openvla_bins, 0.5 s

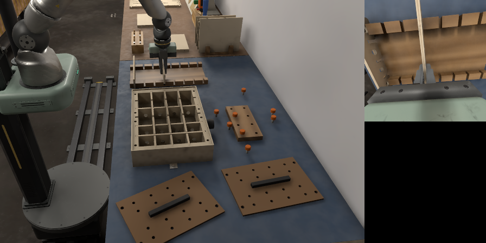R -82 -220 1373, -1 80 60, 99 -7 10, 5. Base. Camera 1458, 1 -80 -60

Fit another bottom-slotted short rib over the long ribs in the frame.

130 99 74 128 151 147 0 128 128 128
